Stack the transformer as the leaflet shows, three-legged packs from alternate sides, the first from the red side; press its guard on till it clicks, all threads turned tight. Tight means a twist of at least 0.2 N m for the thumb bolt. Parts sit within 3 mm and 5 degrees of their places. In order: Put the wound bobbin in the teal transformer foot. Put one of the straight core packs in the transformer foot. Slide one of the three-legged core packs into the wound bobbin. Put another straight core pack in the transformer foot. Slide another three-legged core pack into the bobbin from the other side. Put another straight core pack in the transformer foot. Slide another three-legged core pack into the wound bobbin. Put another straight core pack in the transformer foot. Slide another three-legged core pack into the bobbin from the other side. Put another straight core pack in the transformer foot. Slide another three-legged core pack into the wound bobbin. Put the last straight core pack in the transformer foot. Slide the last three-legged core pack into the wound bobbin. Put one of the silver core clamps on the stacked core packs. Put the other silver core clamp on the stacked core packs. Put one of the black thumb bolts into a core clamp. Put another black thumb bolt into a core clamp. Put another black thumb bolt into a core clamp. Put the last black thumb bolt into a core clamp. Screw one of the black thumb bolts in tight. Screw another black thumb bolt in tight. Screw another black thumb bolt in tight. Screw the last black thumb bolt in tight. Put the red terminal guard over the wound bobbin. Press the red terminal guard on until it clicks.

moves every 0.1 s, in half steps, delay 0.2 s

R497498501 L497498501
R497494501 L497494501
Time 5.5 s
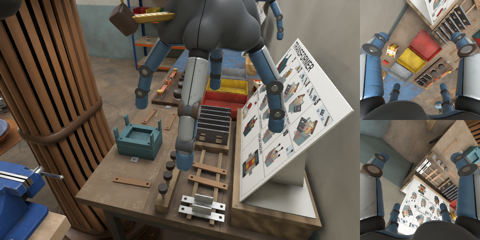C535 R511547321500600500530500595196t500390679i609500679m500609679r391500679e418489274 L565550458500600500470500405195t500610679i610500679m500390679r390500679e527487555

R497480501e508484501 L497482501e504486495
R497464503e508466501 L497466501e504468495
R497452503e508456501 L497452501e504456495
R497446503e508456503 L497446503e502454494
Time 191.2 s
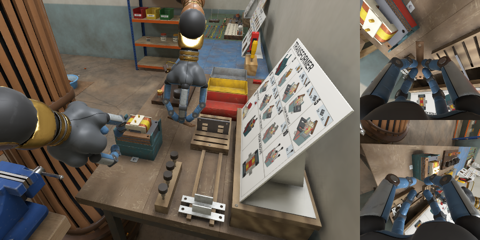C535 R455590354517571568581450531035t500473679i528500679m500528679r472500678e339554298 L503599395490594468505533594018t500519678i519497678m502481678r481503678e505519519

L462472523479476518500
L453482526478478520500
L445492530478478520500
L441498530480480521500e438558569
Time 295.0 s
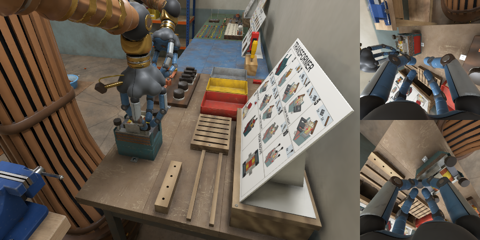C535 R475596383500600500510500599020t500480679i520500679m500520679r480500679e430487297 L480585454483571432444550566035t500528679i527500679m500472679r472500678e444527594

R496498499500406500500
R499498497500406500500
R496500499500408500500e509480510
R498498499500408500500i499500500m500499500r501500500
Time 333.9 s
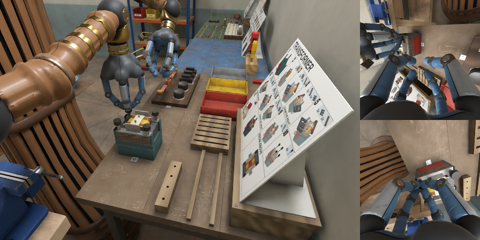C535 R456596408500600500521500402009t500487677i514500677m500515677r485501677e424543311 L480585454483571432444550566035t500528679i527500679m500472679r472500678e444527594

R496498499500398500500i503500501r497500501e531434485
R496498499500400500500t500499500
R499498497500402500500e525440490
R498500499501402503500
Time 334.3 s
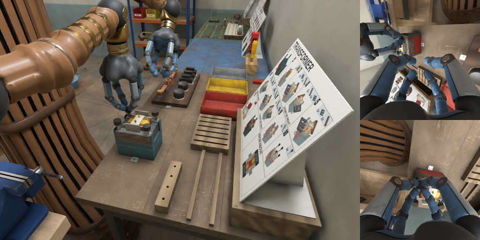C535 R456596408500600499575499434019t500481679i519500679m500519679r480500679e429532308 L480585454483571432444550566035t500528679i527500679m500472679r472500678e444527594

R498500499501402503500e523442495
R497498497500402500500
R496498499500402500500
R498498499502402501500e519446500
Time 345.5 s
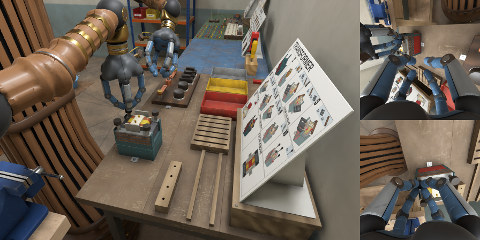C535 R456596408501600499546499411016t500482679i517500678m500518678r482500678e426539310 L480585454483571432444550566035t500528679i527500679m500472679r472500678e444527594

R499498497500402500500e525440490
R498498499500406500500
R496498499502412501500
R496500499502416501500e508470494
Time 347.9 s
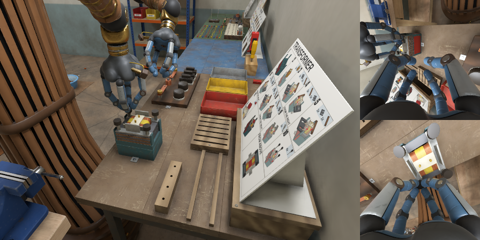C535 R456597408500600500400500490015t500483678i517500679m500517678r483500678e449479316 L480585454483571432444550566035t500528679i527500679m500472679r472500678e444527594

R498506499501600498500t500504499r505500498
R498506499500602500500i493501497
R496506499500602500500e486548485
R496506499500602500500
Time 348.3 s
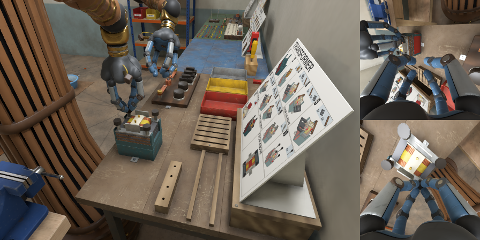C535 R456598408500600500416500554013t500484678i517500678m500516678r484500678e446489312 L480585454483571432444550566035t500528679i527500679m500472679r472500678e444527594

R496506499500602500500
R498506499500600500500
R496506499500600500500e481556489
R496506501501602498500
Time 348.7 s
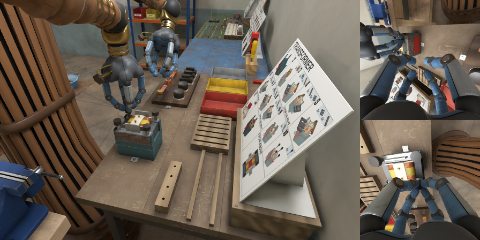C535 R456597408500600500468500595013t500484678i517500678m500516678r484500678e443497310 L480585454483571432444550566035t500528679i527500679m500472679r472500678e444527594

R497506501501602498500e479556493
R498506499500600500500
R497506501500600500500
R497506501500602500500e477560498
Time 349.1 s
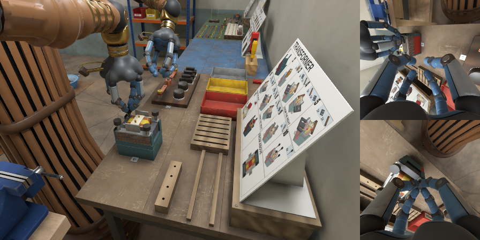C535 R456597408500600500542500591013t500484678i517499678m500516678r484500678e439508307 L480585454483571432444550566035t500528679i527500679m500472679r472500678e444527594

R498506499501602498500
R498506499501602498500t500504498i494503498m499496499r505497498
R498506499500602500500e471566505
R496508499500604500500i495502497m499495498r506498497
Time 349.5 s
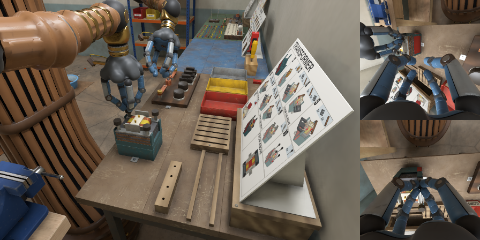C535 R456597408500600500596500528011t500485678i515498678m501515677r485502678e432524307 L480585454483571432444550566035t500528679i527500679m500472679r472500678e444527594

R496510499500606500500t500503499i494502497m498494497r507498497e469566510
R496510499500606500500t500503498i493502496m498493496r508497496e468566514
R496510499500606500500t500504498i492502496m497492496r509496495e464572519
R496510501501606498500t500504498i491502495m497491495r510496495e462574523
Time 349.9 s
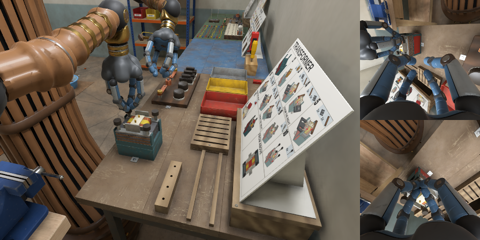C535 R456597408500600500592500461007t500487677i514498677m503514677r485504677e428534308 L480585454483571432444550566035t500528679i527500679m500472679r472500678e444527594

R496510501499604497500t500505497i490503494m497490494r511495493e463572527
R496510501500572500500i488503493m497489493r512495493e473552522
R497510501500530500500t500506497i487503493m496488493r513494493
Rt500507496i486504492m496486492r514493492
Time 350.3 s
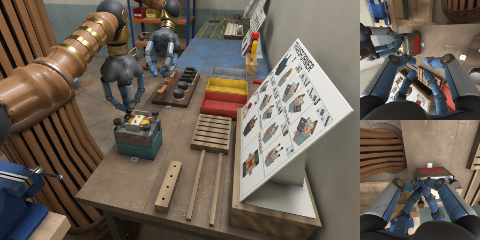C535 R456597408500600500538500408006t500488676i514497677m504514677r486506677e420549313 L480585454483571432444550566035t500528679i527500679m500472679r472500678e444527594

Ri485504491m495485491r515493491
Rt500508496i484504491m496485491r516496491
R496502501500494500500t500505497i489504493m496489493r512496493e511480491
R496494501500482500500t500497500i499504498m496499498r502496498e528448480
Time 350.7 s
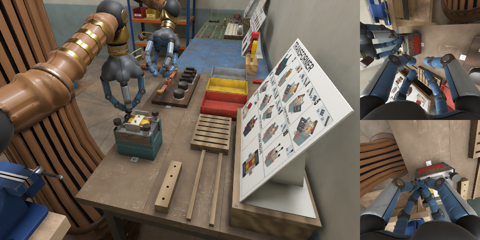C535 R456597408500600500527500404006t500488676i514496677m504514677r486507677e419551314 L480585454483571432444550566035t500528679i527500679m500472679r472500678e444527594

R496492499500464500500t500490502i508503501m496507501r493496501e530442481
R496492499500450500500t500489503i510502502m497510502r491496501e522452484
R496496499502442501500r491495502e517458487
R498498499502440501500m499505502r495496502
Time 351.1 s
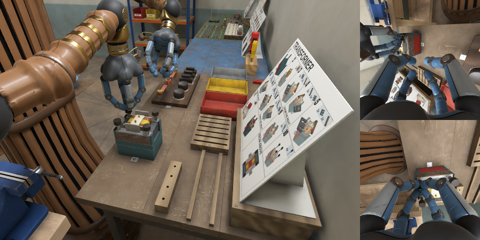C535 R456596408501600499547499412015t500482677i516500676m501516677r483504677e424543311 L480585454482571432444550566035t500528679i527500679m500472679r472500678e444527594

R499504497500460500500r499498501
R499512497
R498516499
R496514499
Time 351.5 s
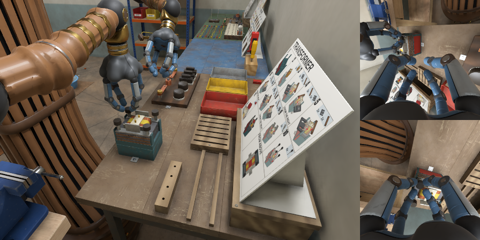C535 R456597408500600500575499433027t500477679i523500679m500524679r476500679e428535309 L480585454483571432444550566035t500528679i527500679m500472679r472500678e444527594

R496508499500500500500
hold
hold
Rt500502500i499500500m500497500r502500500
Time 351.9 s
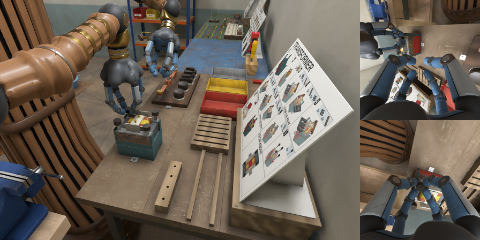C535 R456600408500600500574500433027t500477679i523500679m500524679r477500679e427537309 L480585454483571432444550566035t500528679i527500679m500472679r472500678e444527594

Rt500505500i496500500m500494499r505500500
Rt500505500r505500500
Rt500505500i495500500m500494500r506500500
Rt500500499i495500500m500499499r500500499
Rt500504498i496500498m500494497r507500497
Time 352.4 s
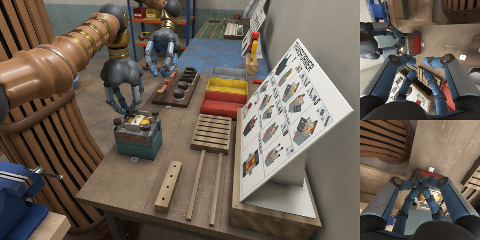C535 R456600408500600500574500433021t500480680i521500679m500521679r479500680e427537309 L480585454483571432444550566035t500528679i527500679m500472679r472500678e444527594

Rt500515492i482500489m500479488r521500488
Rt500521488i474500482m500471482r530500481
hold
R498498499500514500500i475500484
R498498499500532500500t500521487i472500481m500469479r531499479
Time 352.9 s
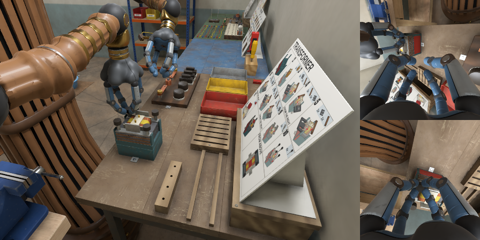C535 R455600408500600500574500433018t500482679i518500678m500519679r481500679e427537309 L480585454483571432444550566035t500528679i527500679m500472679r472500678e444527594

R498498499501540498500t500524485i469500478m499466476r534499476e486522504
R498498499501542498500t500526483i465502475m497463473r537498473
R498498499500540500500r537497473
R500498500500538500500i465504474m494463473r536495474
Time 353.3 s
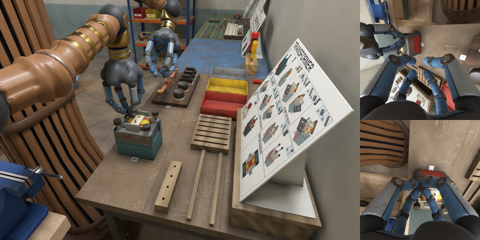C535 R455600408500600500557500418017t500482679i519498678m503519679r482502678e424542310 L480585454483571432444550566035t500528679i527500679m500472679r472500678e444527594

R500498500501536498500i464506474m492463473r535494475e489520507
R500498500501534498500
R500498500500530500500i464507474m491463473r535492475
R501498498500526500500
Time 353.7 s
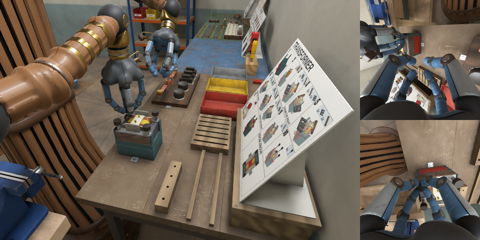C535 R455600408500600500532500405016t500483678i519497678m504519678r483504678e421547312 L480585454483571432444550566035t500528679i527500679m500472679r472500678e444527594

R501498498500524500500
R500498500498520499500i464508474m490463473r535491475
R500498500499516497500
R501498498501512498500e498502499
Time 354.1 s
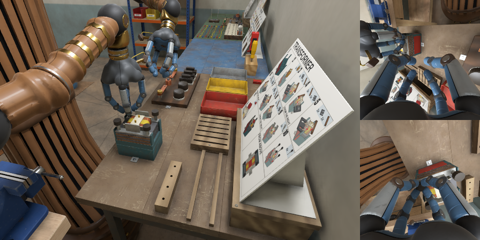C535 R455600408499600500515500401016t500483678i519497678m504519678r483504678e419550313 L480585454483571432444550566035t500528679i527500679m500472679r472500678e444527594

R501498498500510500500t501525483i464509473m489463472r535489474
hold
hold
Rt501525483i464510473m489463472r535489474
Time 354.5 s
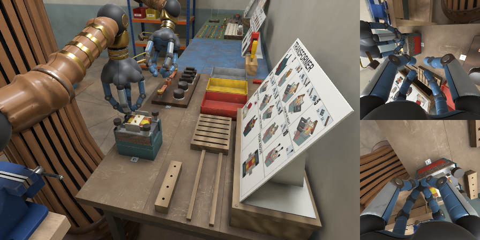C535 R455600408500600500508500400017t500483678i519498678m504519678r483503678e419551313 L480585454483571432444550566035t500528679i527500679m500472679r472500678e444527594

hold
hold
Rt501525483i465510474m489463473r536489474
Rt501525484
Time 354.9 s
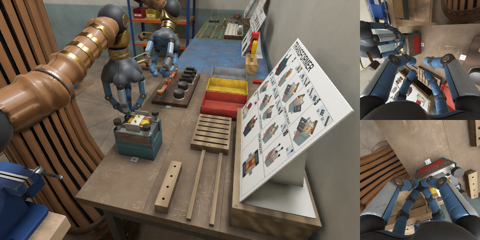C535 R455600408500600500507500400017t500483678i518499678m502519678r482502679e419551314 L480585454483571432444550566035t500528679i527500679m500472679r472500678e444527594

Rt501525484
Rt501525483i465511473
Rt501522486i469509478m492467477r532491478
R498496499t500510495i486504492m496485492r514496492
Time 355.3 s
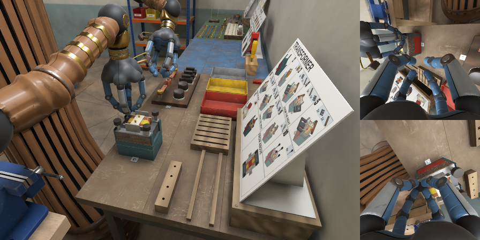C535 R456600408500600500507500400017t500483678i518499678m501519679r482501679e419551314 L480585454483571432444550566035t500528679i527500679m500472679r472500678e444527594

R498494499t500499500i501500500m501500500r500501500
R497478497m500501500r499500500
R496460492501498498500e517468487
R491466476500486500500r501500499e516436461
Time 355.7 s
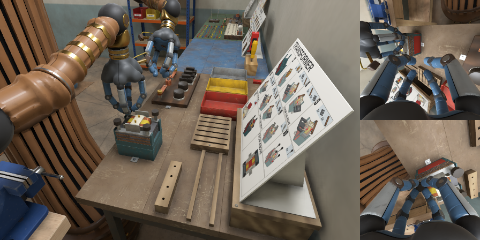C535 R456600408500600500507500400019t500482679i519499678m502520679r481502679e419551314 L480585454483571432444550566035t500528679i527500679m500472679r472500678e444527594

R485486457500474500500m499500500r500499500e492438449
R484498448502468501500t500499500i500501501e470456447
R483498445502466501500
R484498448499466502500
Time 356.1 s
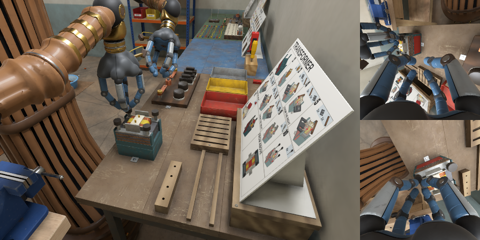C535 R454594403501600499517499401019t500481678i519499678m501520679r481501679e420541307 L480585454483571432444550566035t500528679i527500679m500472679r472500678e444527594

R485500452499468502500
R487500464500476500500
R492498474500482500500
R496500486500458500500e503464486
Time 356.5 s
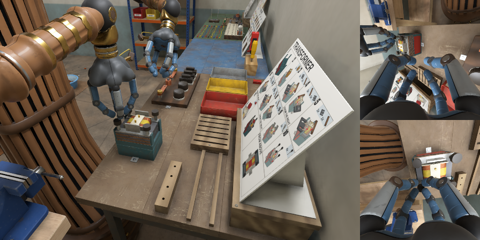C535 R451594391500600500544500410020t500480679i520500679m501520679r481501679e410533295 L480585454483571432444550566035t500528679i527500679m500472679r472500678e444527594

R498500495500422500500e521444488
R498500499500402500500
R497500501500400500500
R496500499500406500500e518460498
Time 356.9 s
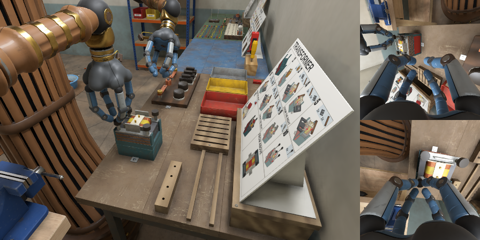C535 R451594389500600500578500437020t500480679i520500679m500520679r481501679e413523292 L480585454483571432444550566035t500528679i527500679m500472679r472500678e444527594

R496500499500412500500
R496500499500416500500
R498500499500410500500
R498500499499404502500
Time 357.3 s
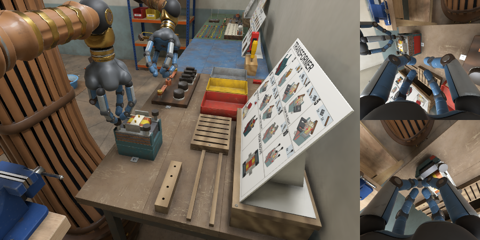C535 R451594389501600500600499504020t500480679i520500679m500520679r481501679e417513291 L480585454483571432444550566035t500528679i527500679m500472679r472500678e444527594

R498500499499400502500e525444502
R498500499502400501500
R498500499502402501500e520446505
R497500497500404500500
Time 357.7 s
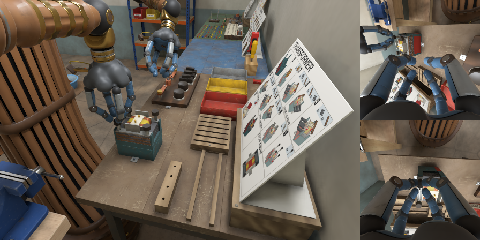C535 R451595389500600499570500571020t500480679i520500679m500520679r481501679e422502292 L480585454483571432444550566035t500528679i527500679m500472679r472500678e444527594

R497498497500404500500
R496500499500404500500e521448512
R498500499500404500500
R498500499500404500500
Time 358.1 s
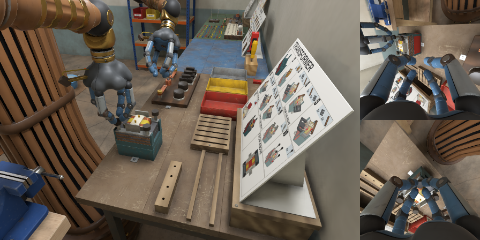C535 R451595389500600500503500600020t500480679i520500679m500520679r481501679e426490294 L480585454483571432444550566035t500528679i527500679m500472679r472500678e444527594

R498500499500404500500
R496500499500404500500e518452515
R496500499500404500500
R498500499500404500500
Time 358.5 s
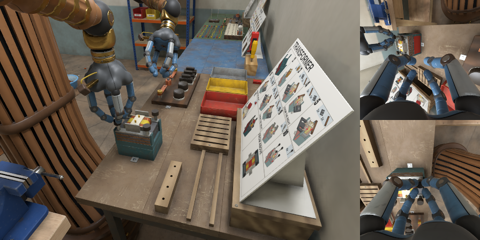C535 R451595389500600500434500575020t500480679i520500679m500520679r481501679e431480297 L480585454483571432444550566035t500528679i527500679m500472679r472500678e444527594

R498500499502404501500e516456520
R497500497500406500500
R496500499500406500500
R496500499500404500500
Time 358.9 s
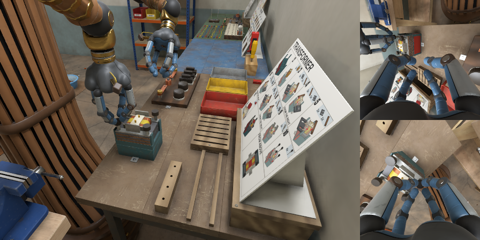C535 R451596389500600500402500520020t500480679i520500679m500520679r481500679e434473301 L480585454483571432444550566035t500528679i527500679m500472679r472500678e444527594

R499498497500404500500e516456527
R498500499500422500500
R498500499502462501500
hold
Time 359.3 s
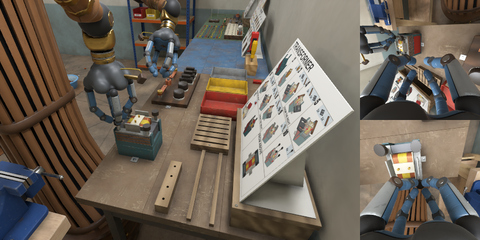C535 R451596389500600499418500443020t500480679i520500679m500520679r481501679e438462308 L480585454483571432444550566035t500528679i527500679m500472679r472500678e444527594

R497498497500500500500
R496498499
R497502501t500504500i495500500m500495500r505499500
R497506501
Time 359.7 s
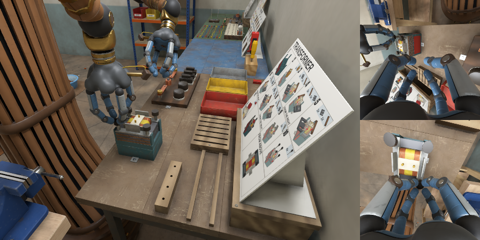C535 R451596389500600500424500435020t500480679i520500679m500520679r481500679e438461308 L480585453483571432444550566035t500528679i527500679m500472679r472500678e444527594

R496508499500520500500t500502500i498500499m500498499r502500499
R496506499500560500500t500503497i493500495m499493495r507500495
R497504497500590500500e484544473
R496504499501598498500t500503498i493502496m499494497
